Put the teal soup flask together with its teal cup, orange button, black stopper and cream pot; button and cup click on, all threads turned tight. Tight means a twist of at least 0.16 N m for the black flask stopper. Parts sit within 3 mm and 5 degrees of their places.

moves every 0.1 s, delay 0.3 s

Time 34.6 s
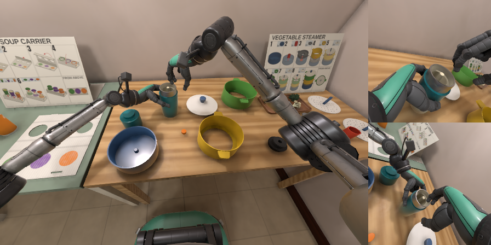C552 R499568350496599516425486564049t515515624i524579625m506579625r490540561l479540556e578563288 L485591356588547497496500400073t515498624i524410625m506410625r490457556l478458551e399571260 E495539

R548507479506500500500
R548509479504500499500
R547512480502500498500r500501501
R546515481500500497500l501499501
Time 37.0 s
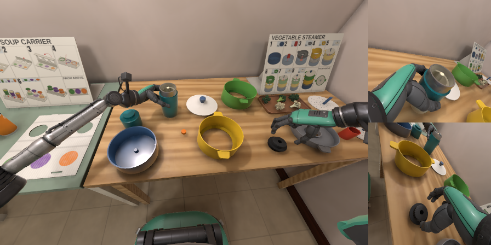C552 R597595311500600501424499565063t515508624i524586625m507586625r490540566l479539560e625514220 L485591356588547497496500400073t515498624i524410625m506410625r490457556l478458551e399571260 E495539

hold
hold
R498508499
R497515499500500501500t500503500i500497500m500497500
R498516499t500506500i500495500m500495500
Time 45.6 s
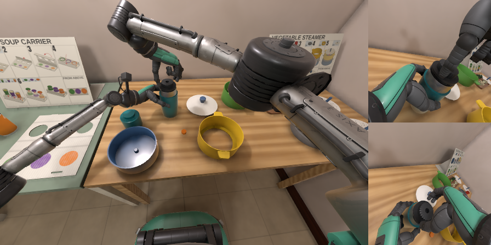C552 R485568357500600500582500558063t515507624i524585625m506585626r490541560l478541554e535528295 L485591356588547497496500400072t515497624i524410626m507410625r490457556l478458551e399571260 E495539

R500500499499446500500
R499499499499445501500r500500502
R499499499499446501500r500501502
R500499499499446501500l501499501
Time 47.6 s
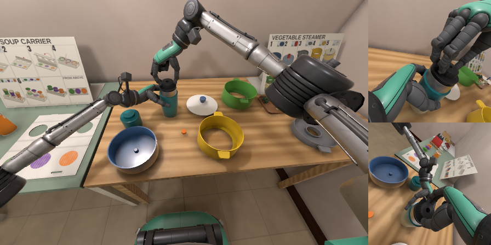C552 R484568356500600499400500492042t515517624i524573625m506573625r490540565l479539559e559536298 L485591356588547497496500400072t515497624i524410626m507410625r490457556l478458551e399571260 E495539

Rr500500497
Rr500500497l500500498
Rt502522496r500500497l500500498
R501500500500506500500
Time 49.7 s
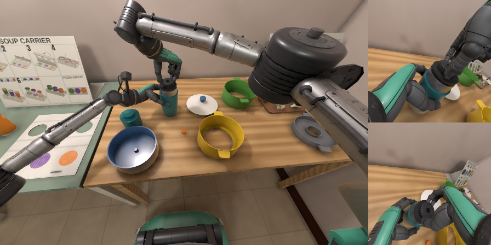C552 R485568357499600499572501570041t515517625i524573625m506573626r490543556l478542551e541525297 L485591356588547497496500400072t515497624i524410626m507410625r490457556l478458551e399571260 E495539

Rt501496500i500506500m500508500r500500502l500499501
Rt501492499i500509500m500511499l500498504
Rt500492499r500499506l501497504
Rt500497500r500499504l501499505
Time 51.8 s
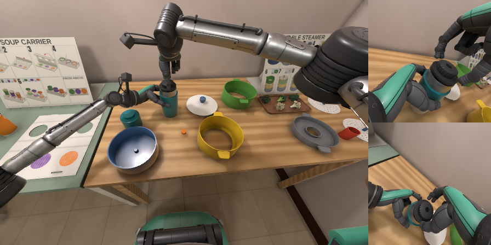C552 R484568357501600500474500596063t515508624i524585625m506586625r490540566l479539560e567525297 L485591356588547497496500400072t516497624i524410626m507410625r490457556l478458551e399571260 E495539

R499500500499451501500
R499500500499452501500i500495500m500495500
R499501500499455501500t500504500i500495500m500495500
R499500499499463501500t500504500i500495500m500495500
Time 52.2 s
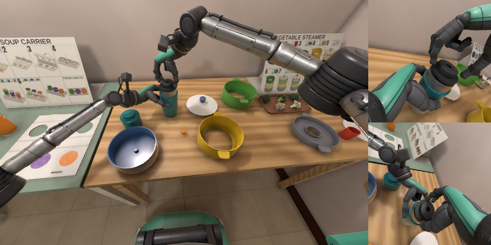C552 R484568356501600500414501551057t515511624i524583626m506583625r490540566l479539560e573532296 L485591356588547497496500400072t516497624i524410626m507410625r490457556l478458551e399571260 E495539

R500499499500479501500t500504500i500495500m500495500
R500499499t500499500i500495500m501496500 Lt501463495
Ri500495500m501496500
Ri500494500m500495500
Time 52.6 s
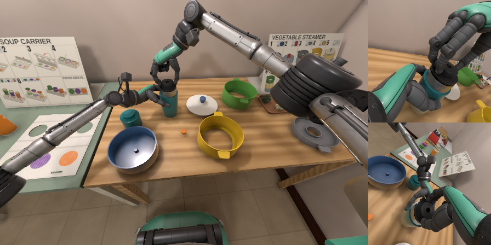C552 R484568356499600499400499493046t515516624i524576626m506576625r490540566l479539560e560535298 L485591356588547497496500400072t516497624i524410626m507410625r490457556l478458551e399571260 E495539

R500500500500505499500i500499500m500499500
R501501500500520499500t500508499i499497499m500499499l500500499e521498498
R502501501501535499500t501518498i499494499m500496499r500500497l500500498
R502500500501544500500t501523496i499489497m499490497l501500497
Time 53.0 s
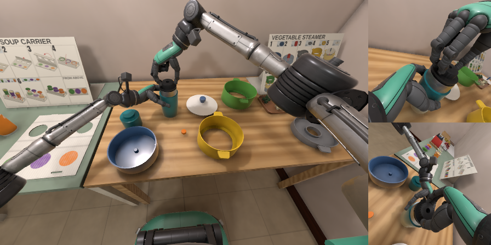C552 R484568356500600500400500495044t515513624i524572626m506573625r490540566l479539560e560535298 L485591356588547497496500400072t516497624i524410626m507410625r490457556l478458551e399571260 E495539

R501500500501549500500t501520496r500500497
R501501500501550500500t501521496i498486497m499487497r500500497l501500497e513482497
R501501501501550500500
R501500501500551500500m500488497r500500497l500500497
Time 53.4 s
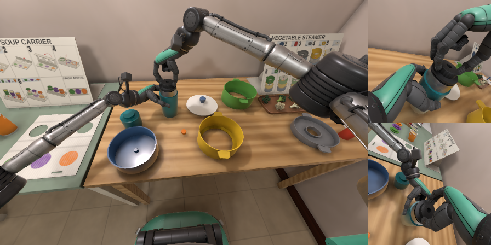C552 R484568357501600500416501554040t515518624i524572625m506573625r490540563l479539557e572533296 L485591356588547497496500400072t516497624i524410626m507410625r490457556l478458551e399571260 E495539

R501501501500553500500i499488497r499500497e474485504
R501501501501555500500
R501500500501555499500t502522495r500501498l500501498
R500500500501554499500e450494501
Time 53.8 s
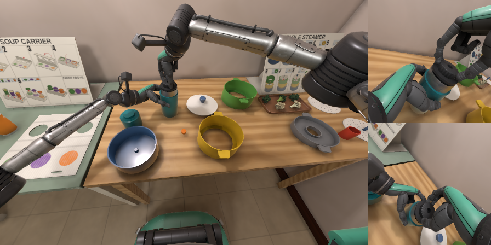C552 R484568357500600499466501594040t515517624i524571625m506572625r491540560l479539554e572527296 L485591356588547497496500400072t516497624i524410626m507410625r490457556l478458551e399571260 E495539

R500499500501554499500t502519496i498490498m500490497
R500499500501550499500t501508499i499496499m500496499l500500501
R500498499501543500500t500500501i500501500m500501500r499499501l500499501
R501498498501527500500t500499500i500501500
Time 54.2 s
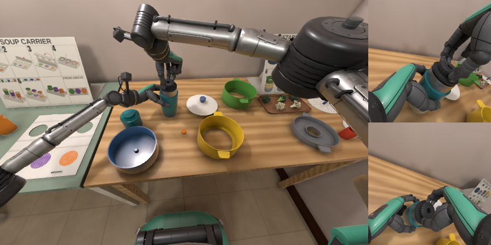C552 R485569357500600500545500589040t515517624i525570625m506572625r491541558l479540552e554523298 L485591356588547497496500400072t515497624i524410626m507410625r490457556l478458551e399571260 E495539

R501499499501511499500t500499500i500502500m500502500
Rt500499500i500502500m500502500
Rt500497500i500505500m500505500
R500500500500498500500t501491500i500512500m500510500r500500502l501500502
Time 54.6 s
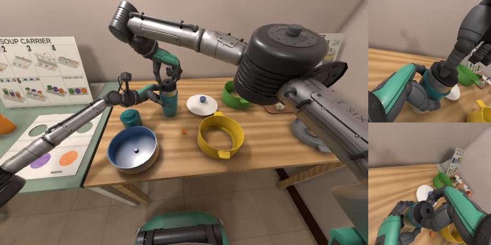C552 R485569356500600500584500554044t514514625i525572625m507574626r490540558l478539553e535525295 L485591356588547497496500400072t515497624i524410626m507410625r490457556l478458551e399571260 E495539

R500499500499486500500i499511500e518494503
R500499500499470500500t500496500r500501505l500501504
R501499500499457500500t500501500r500500504l500500503
R500500500499449501500r500500504l500500503e555497505
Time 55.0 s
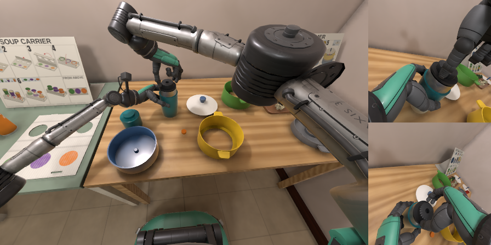C552 R485569357500600500582500557058t515509625i525581626m507582626r490540560l479539554e534525295 L485591356588547497496500400072t515497624i524410626m507410625r490457556l478458551e399571260 E495539

R500499499499446501500
R500499499499446501500r500500502l501500502
R499500499499446501500e541508497
R499500499499446501500
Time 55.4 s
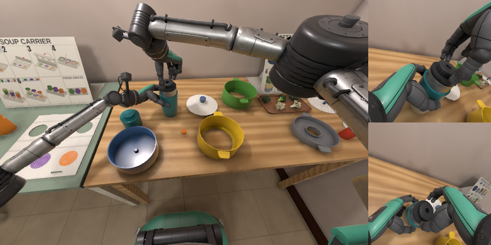C552 R485568357501600500520500598062t515508625i524585625m507585626r490540565l478539558e558523297 L485591356588547497496500400072t515497624i524410626m507410625r490457556l478458551e399571260 E495539

R499499499499447501500
R500500500499449501500t500499500m500499500
R499501500499451501500t500504500i500495500m500495500
R499501501499451501500
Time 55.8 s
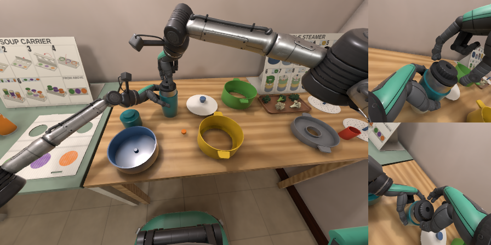C552 R484568356501600500443501582062t515508625i524585625m507585626r490540566l479539560e573527296 L485591356588547497496500400072t515497624i524410626m507410625r490457556l478458551e399571260 E495539

R499500500499452501500i500495500m500495500
R499500499499455501500t500504500i500495500m500494500
R500500499500466501500t500504500i500495500m500494500e471500504
R500500499500483501500t500504500i500495500m500494500
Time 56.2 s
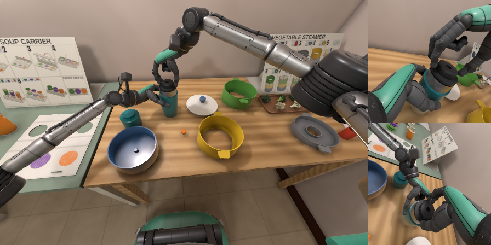C552 R484568357501600500405501532055t515511625i524581625m507580626r490540566l479539560e571533297 L485591356588547497496500400072t515497624i524410626m507410625r490457556l478458551e399571260 E495539

Rt500504500i500495500m500494500
Rt500504500i500495500m500499500
Rt500500499i500495500m500500499
Rt500501500i500499500m500497499
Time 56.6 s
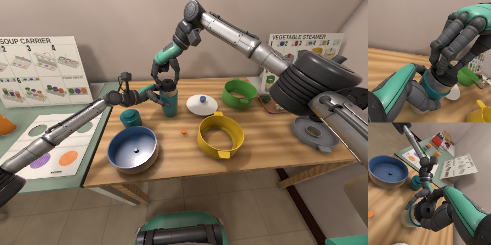C552 R484569356500600500400500492045t515515625i524575625m507574626r490540566l479539560e560535298 L485591356588547497496500400072t515497624i524410626m507410625r490457556l478458551e399571260 E495539

Rt500509499i499496499m499493498r500500499l500500499
R501500501t501518497i499493498m499490497r500500497l500500497
Rt501524495i499490497m499488496
Ri499490498r500500497l501500497
Ri499489498m500487496r500500497l501501497
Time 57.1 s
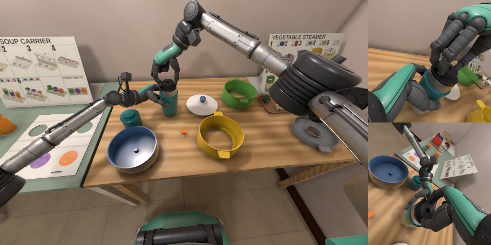C552 R484569356500600500400500493042t515516625i524572625m506573625r490540565l479539559e560535298 L485591356588547497496500400072t515497624i524410626m507410625r490457556l478458551e399571260 E495539

hold
R501500500500502500500r500500497l500501498
R501500500500515500500
R501501500501531499500r500501497l500500498
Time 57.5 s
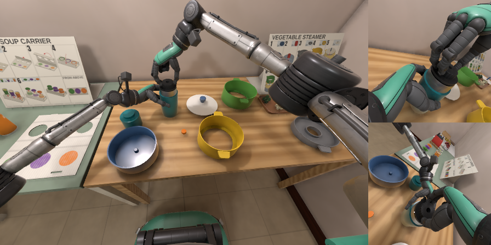C552 R484569356500600500400500493040t515517624i524572625m506573625r490540561l479539555e560535298 L485591356588547497496500400072t515497624i524410626m507410625r490457556l478458551e399571260 E495539

R501501500501542499500e533492495
R502501500500548500500r500501498l500501498
R502501500500550500500
R501501500501550500500e503489499
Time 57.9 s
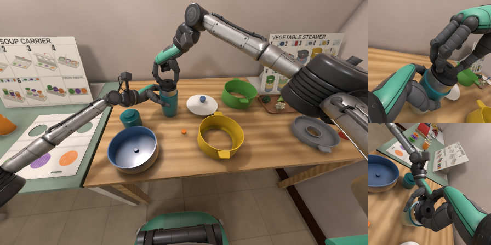C552 R484569357501600500403501523040t515517624i524572625m506573625r490540558l479540553e566535297 L485591356588547496496500400072t516497624i524410626m507410625r490457556l478458551e399571260 E495539

R500501501501551499500r500501499l500501499
R500501501501552499500
R501501500501554499500
R501500500501555500500r499502499
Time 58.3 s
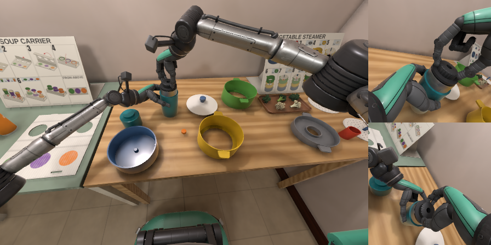C552 R485568357500600500444500583040t515517624i524572625m506573625r490541557l478541552e574529296 L485591356588547496496500400072t516497624i524410626m507410625r490457556l478458551e399571260 E495539

R501500500501555500500e452490502
R501500500501554499500
R500499500501551499500t501511498i499495499m500494498r500499500e445498495
R500499500501546499500t500501500i500501500m500501500
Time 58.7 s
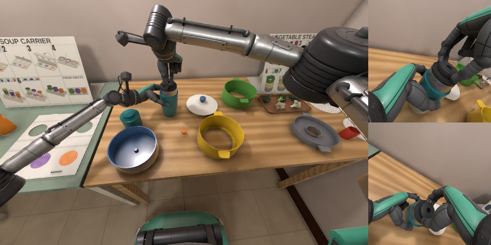C552 R485569357499600500521500598040t515517624i524571625m506573625r490543556l478542551e562526298 L485590356588547497496500400072t516497624i524410626m507410625r490457556l478458551e399571260 E495539

R501498499501533499500t500499500
R501498499500515499500t500499500i500502500m500502500
R501499499500503500500t501499500i500502500m500502500
Rt501499500i500503500m500503500
